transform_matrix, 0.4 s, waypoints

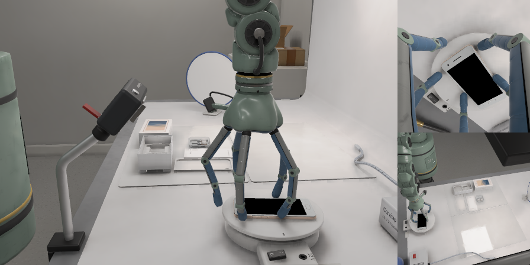R 363 -408 56, 0 0 -100, 64 -77 0, 104, tips 0 -53 192, 44 -14 192, 36 49 192, -36 49 192, -44 -14 192. Camera -144 -754 368, 70 65 -29, 67 -74 -1
matrix: 0.772 0.635 -0.003 0.363 0.635 -0.772 0.000 -0.408 -0.002 -0.002 -1.000 0.056; gripper: 0.104; thumb: 0.000 -0.053 0.192; index: 0.044 -0.014 0.192; middle: 0.036 0.049 0.192; ring: -0.036 0.049 0.192; little: -0.044 -0.014 0.192

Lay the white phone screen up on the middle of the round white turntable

matrix: 0.772 0.636 -0.003 0.363 0.636 -0.772 -0.002 -0.408 -0.004 0.000 -1.000 0.057; gripper: 0.121; thumb: 0.000 -0.067 0.192; index: 0.063 -0.021 0.191; middle: 0.040 0.054 0.192; ring: -0.040 0.055 0.192; little: -0.063 -0.021 0.191
